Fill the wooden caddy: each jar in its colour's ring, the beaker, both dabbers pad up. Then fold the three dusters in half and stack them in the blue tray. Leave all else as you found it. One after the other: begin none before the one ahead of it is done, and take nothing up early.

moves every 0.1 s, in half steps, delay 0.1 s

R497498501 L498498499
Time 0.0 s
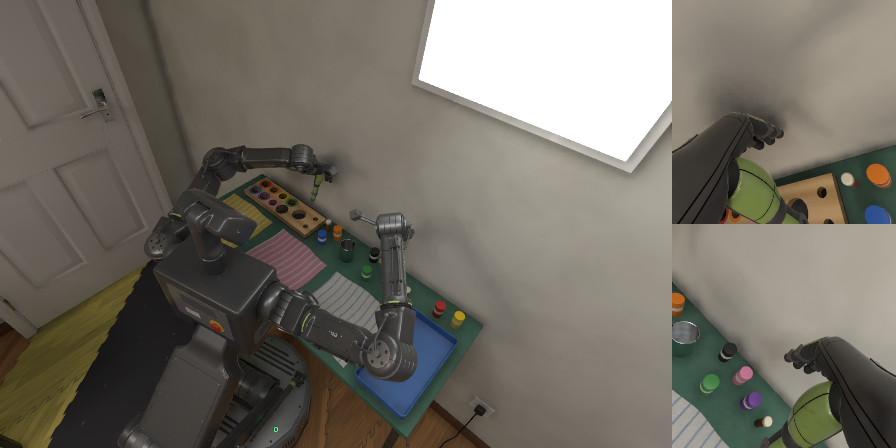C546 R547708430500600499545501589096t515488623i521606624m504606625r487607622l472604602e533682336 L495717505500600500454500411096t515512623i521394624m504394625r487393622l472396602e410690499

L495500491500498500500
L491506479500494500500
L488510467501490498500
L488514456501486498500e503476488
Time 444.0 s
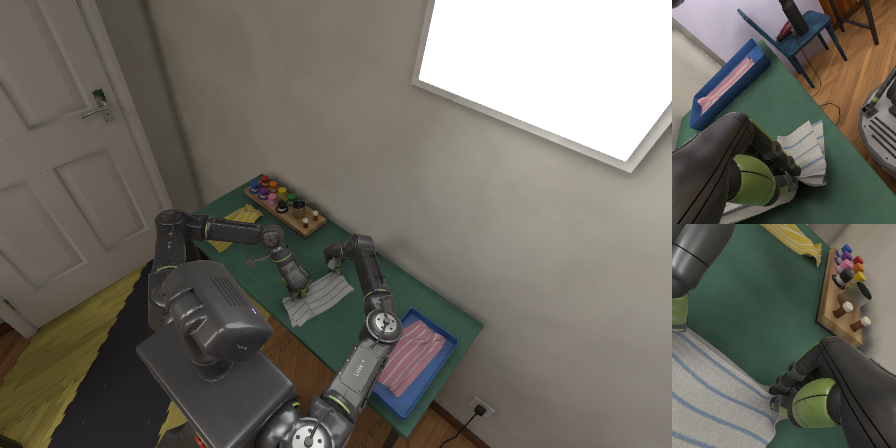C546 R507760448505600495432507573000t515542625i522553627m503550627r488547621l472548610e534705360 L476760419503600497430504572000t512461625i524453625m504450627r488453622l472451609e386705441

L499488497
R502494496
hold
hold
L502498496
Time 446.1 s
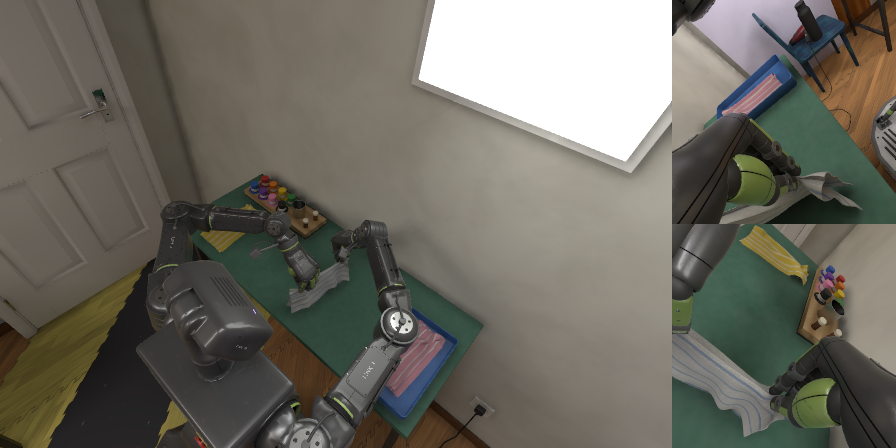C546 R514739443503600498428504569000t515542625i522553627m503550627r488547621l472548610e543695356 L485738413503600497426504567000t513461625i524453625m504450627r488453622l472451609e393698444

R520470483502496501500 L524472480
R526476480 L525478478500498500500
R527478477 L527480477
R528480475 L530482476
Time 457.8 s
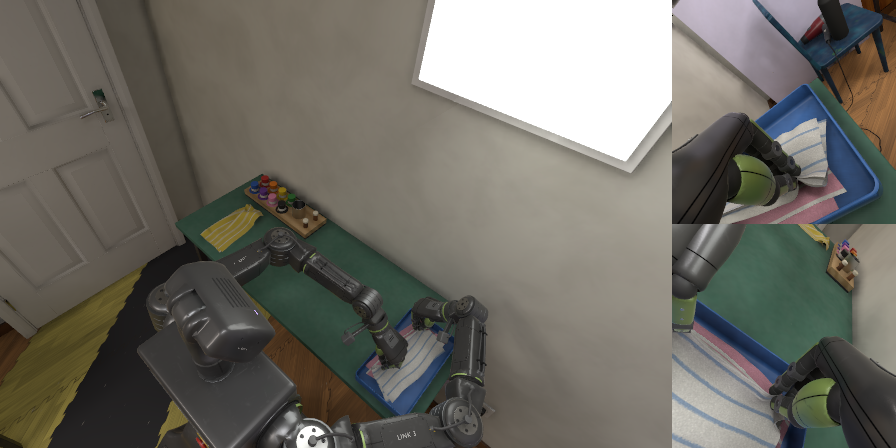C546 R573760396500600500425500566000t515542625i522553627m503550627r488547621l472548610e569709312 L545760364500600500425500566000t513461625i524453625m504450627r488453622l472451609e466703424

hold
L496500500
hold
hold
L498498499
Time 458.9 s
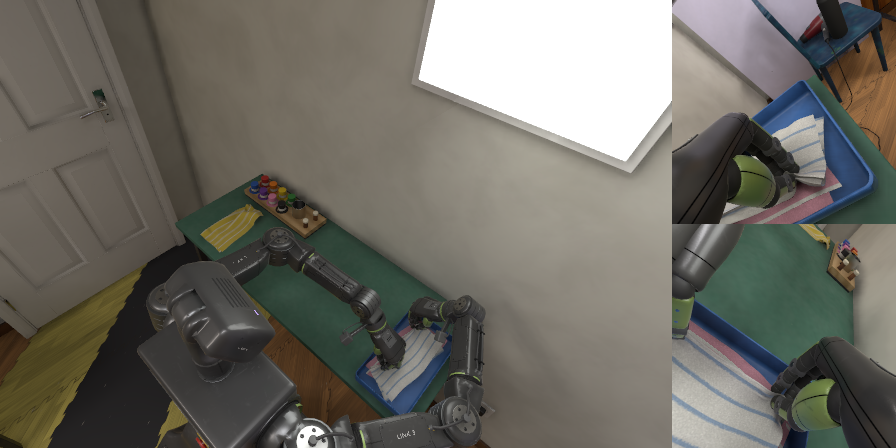C546 R573761396500600500425500566009t516537624i521562627m503560626r487562623l471562611e569709313 L544761365500600500425500566008t514464624i523443626m503439627r487440623l470437611e465703424

R492494503t499483501i500512499m501513499r501509499 L494496504i498484500m501488499r501491499
Rt500494500i500504499r501504499l501506499 L494496504t500506500i498495499r501495499l501495499
R495496502 L495496502m500499499
R495496502 L495494502r500497500
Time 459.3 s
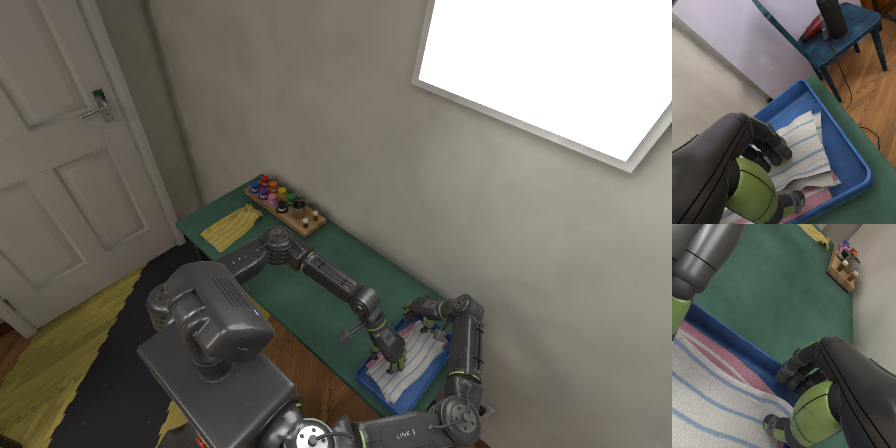C546 R572760397500600500425500566037t515521624i521572625m504573625r487572622l472575609e569709313 L544760366500600500425500566037t515479624i521428625m504427625r488428622l472426609e464703425

R495494502 L495494502
R495494502 L495496502
R495496502 L495496502
R495494502 L495494502
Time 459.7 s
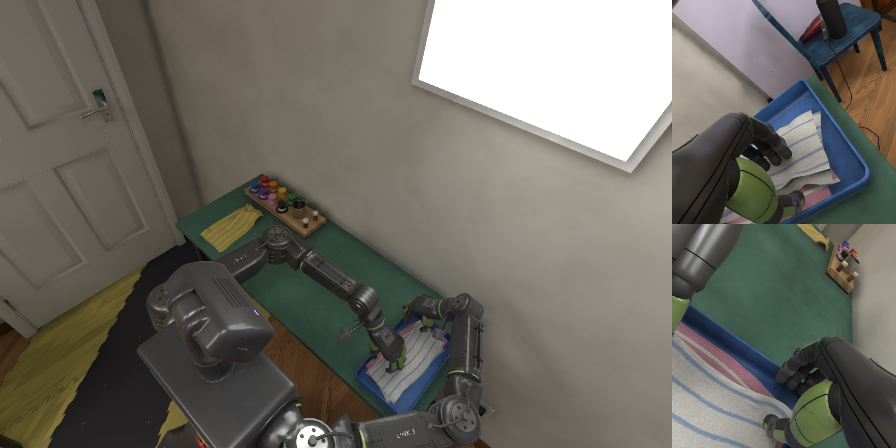C546 R571760397500600500425500566037t515521624i521572625m504573625r488573622l472575609e569709313 L543760366500600500425500566037t515479624i521428625m504427625r488427622l472425609e464703425

R495488502 L495488502
R495482502 L495482502
R496476500 L496476500
R496472498e504482502 L496472498
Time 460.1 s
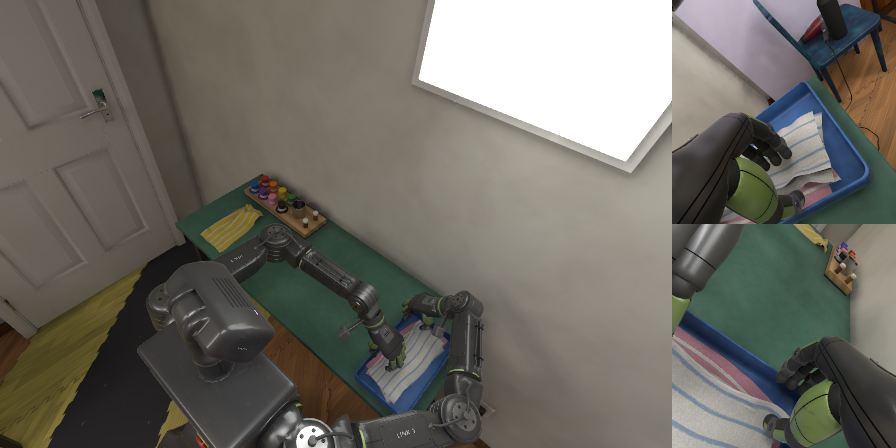C546 R571757398500600500425500566037t515521624i521572625m504573625r488573622l472575609e569708313 L542757367500600500425500566037t515479624i521428625m504427625r488427622l472425609e463701426

R496468498 L498468499
R498466499 L497466501
R498468499 L497468501
R497468501 L498470499e503482499
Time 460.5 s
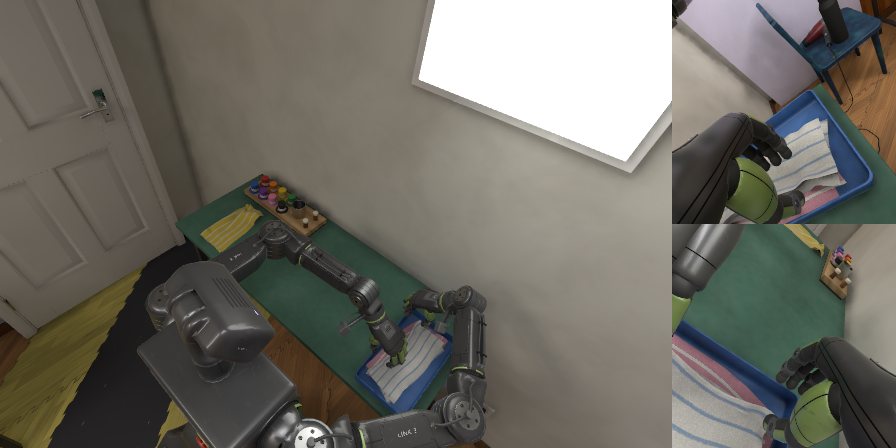C546 R571750398500600500425500566037t515521624i521572625m504573625r488573622l472575609e569704313 L542750367500600500425500566037t515479624i521428625m504427625r488427622l472425609e463698426

R496474500 L496476498e503484499
R496478498 L496480498e503486499
L497488501
hold
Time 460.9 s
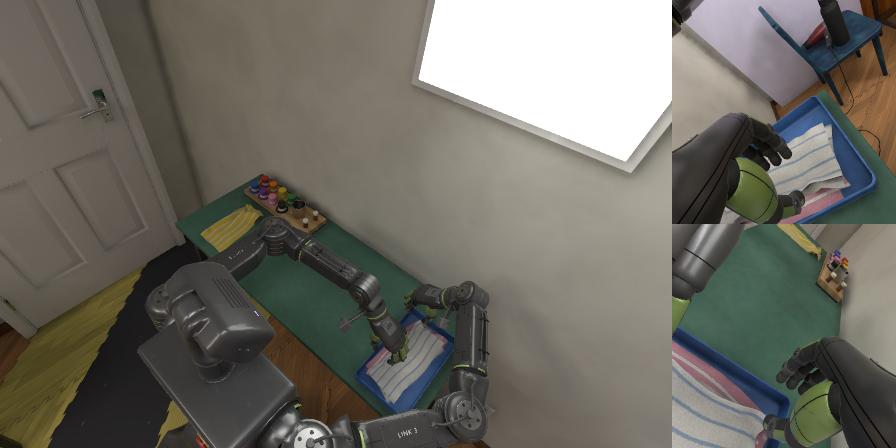C546 R571746398500600500425500566037t515521624i521572625m504573625r488573622l472575609e570703313 L542746366500600500425500566037t515479624i521428625m504427625r488427622l472425609e463695426

R497498501
R497498501
hold
hold
B500502500
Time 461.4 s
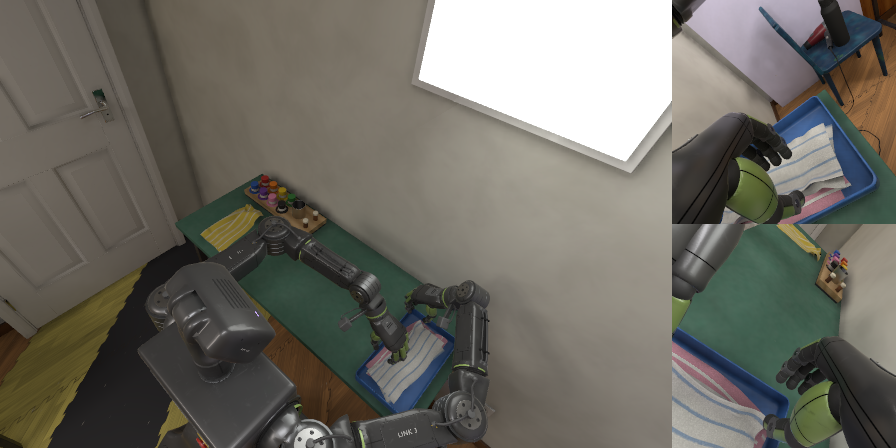C546 R571746398500600500425500566037t515521624i521572625m504573625r488573622l472575609e570703313 L543746367500600500425500566037t515479624i521428625m504427625r488427622l472425609e463695427

B500508500
B500516500
B499525500
L492496503 B499533500
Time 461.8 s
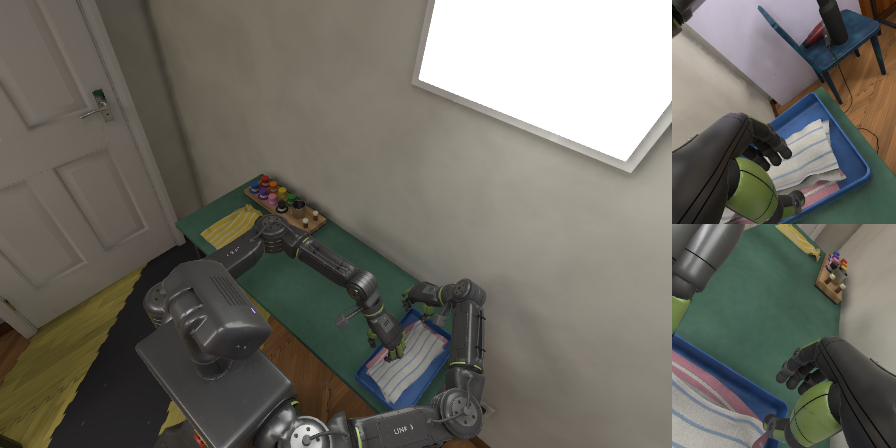C546 R566746402500600500425500566037t515521624i521572625m504573625r488573622l472575609e565703318 L538746371499600500425499566037t515479624i521428625m504427625r488427622l472425609e458695431

B499541500
B499548500
B499553500
B499558501
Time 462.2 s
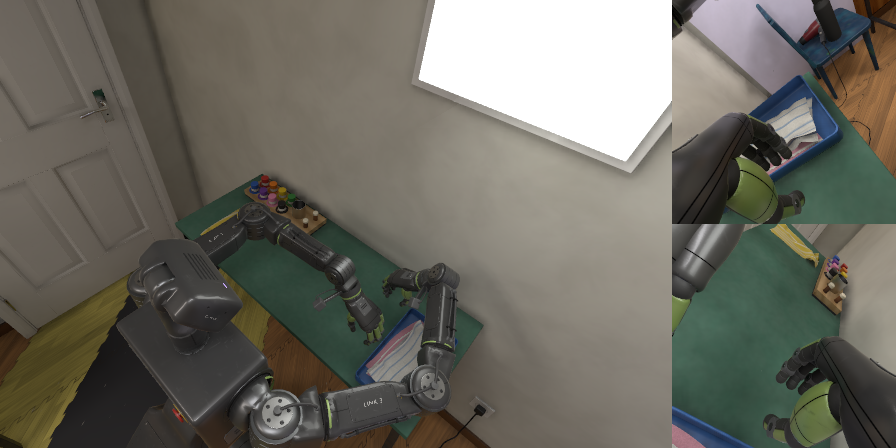C546 R548746417500600500425500566037t515521624i521572625m504573625r488573622l472575609e549703331 L520746386500600500425500566037t515479624i521428625m504427625r488427622l472425609e443695444

B499563501
B499566500
B499569500
B499570500
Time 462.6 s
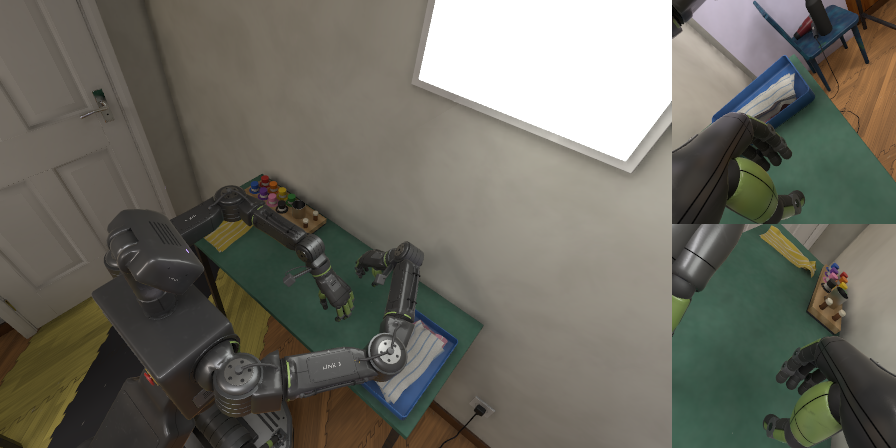C546 R529746434500600500425500566037t515521624i521572625m504573625r488573622l472575609e528703350 L500746403500600500425500566037t515479624i521428625m504427625r488427622l472425609e421695463

B499570500
B499569501
B499566501
B499564500
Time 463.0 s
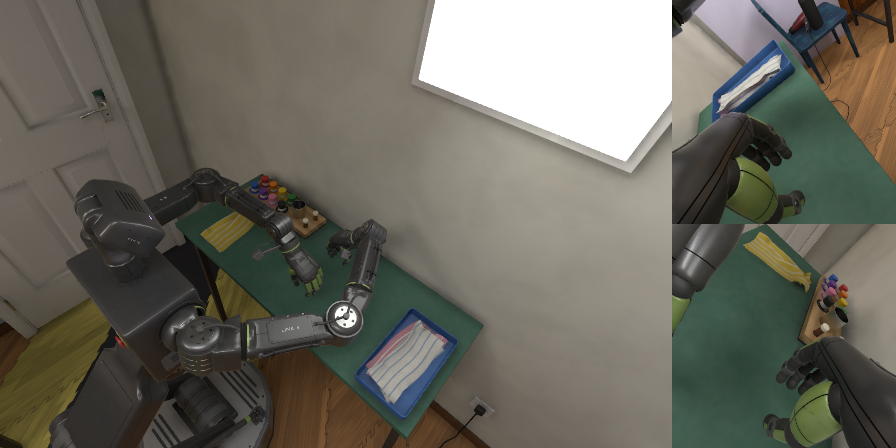C546 R505746454500600500424500565037t515521624i521572625m504573625r488573622l472575609e505703369 L477746423500600500424500566037t515479624i521428625m504427625r488427622l472425609e398695482

B499560500
B499554500
B499548500
B499542500
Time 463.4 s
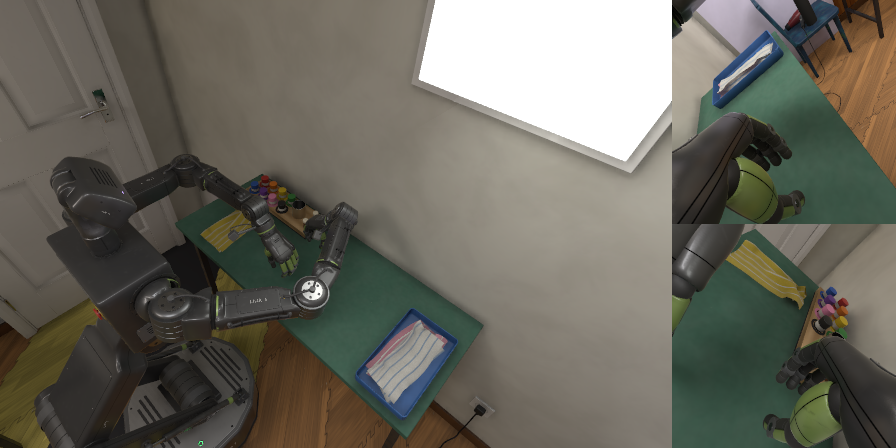C546 R487746470500600500424500566037t515521624i521572625m504573625r488573622l472575609e486703385 L459746438500600500424500566037t515479624i521428625m504427625r488427622l472425609e380695498

B500534500
B500526500
B500518500
B500510500
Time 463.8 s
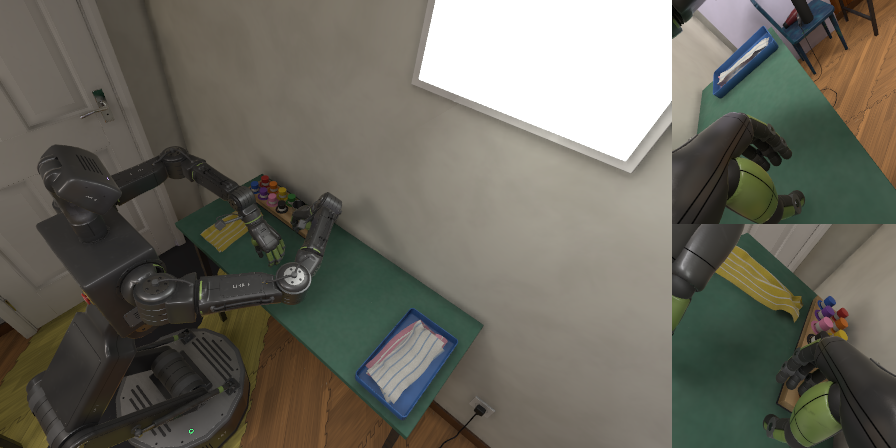C546 R478746478500600500424500565037t515521624i521572625m504573625r488573622l472575609e477703393 L449746447500600500424500566037t515479624i521428625m504427625r488427622l472425609e370695506

hold
hold
hold
hold
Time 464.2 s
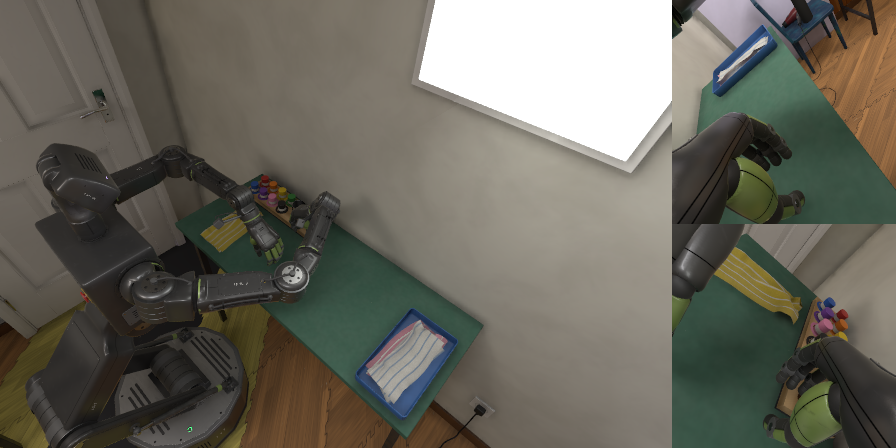C546 R478746478500600500424500566037t515521624i521572625m504573625r488573622l472575609e477703393 L449746446500600500424500566037t515479624i521428625m504427625r488427622l472425609e370695506

hold
R484496506 L486498507
R475496509 L477498512
R466496514 L469498517
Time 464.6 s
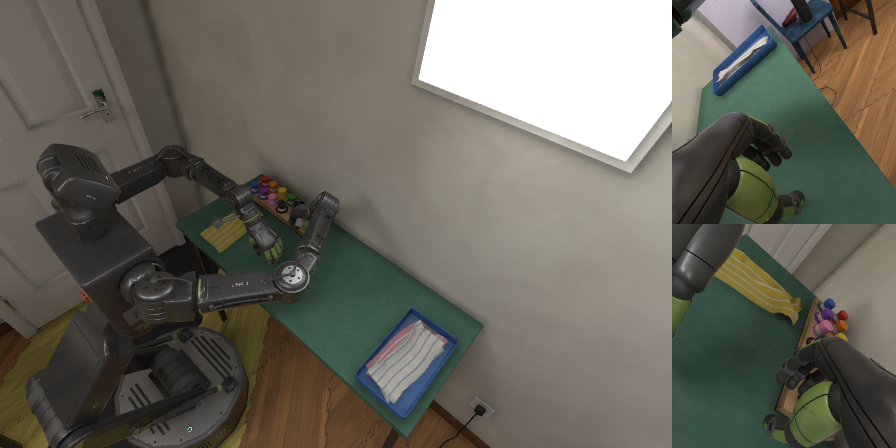C546 R474746479500600500424500565037t515521624i521572625m504573625r488573622l472575609e477703394 L446746448500600500424500566037t515479624i521428625m504427625r488427622l472425609e368695508

R458496517 L462498523
R449496522 L453498528
R442496525 L447496532
R434496533 L441498538e442498534
